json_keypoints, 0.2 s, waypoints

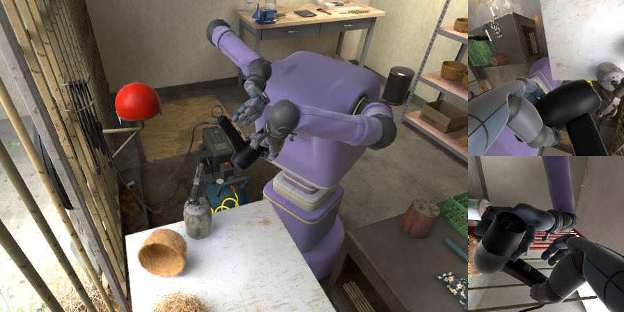R 585 64 468, 87 -6 -50, 30 85 43, 46, tips 17 9 106, 26 71 107, 7 71 107. L 567 110 392, -8 -89 -44, 47 -43 77, 48, tips 16 -9 105, 26 -73 107, 7 -73 107. Camera 1132 566 923, -56 -54 -62, -70 72 0
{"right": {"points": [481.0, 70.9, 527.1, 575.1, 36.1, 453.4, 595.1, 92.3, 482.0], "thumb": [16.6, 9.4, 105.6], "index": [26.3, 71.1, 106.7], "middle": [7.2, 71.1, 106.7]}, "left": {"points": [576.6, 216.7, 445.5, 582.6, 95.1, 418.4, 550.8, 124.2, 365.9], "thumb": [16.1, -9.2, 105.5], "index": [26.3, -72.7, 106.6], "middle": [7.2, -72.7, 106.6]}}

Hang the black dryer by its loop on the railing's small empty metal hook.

{"right": {"points": [501.5, 76.2, 519.4, 594.3, 42.0, 445.9, 612.6, 89.5, 467.9], "thumb": [17.6, 18.4, 104.6], "index": [26.3, 64.1, 105.7], "middle": [7.2, 67.1, 105.7]}, "left": {"points": [576.6, 217.3, 445.8, 579.4, 98.8, 413.4, 554.7, 121.4, 372.1], "thumb": [18.4, -36.3, 100.4], "index": [26.3, -50.5, 101.4], "middle": [7.2, -59.6, 104.5]}}
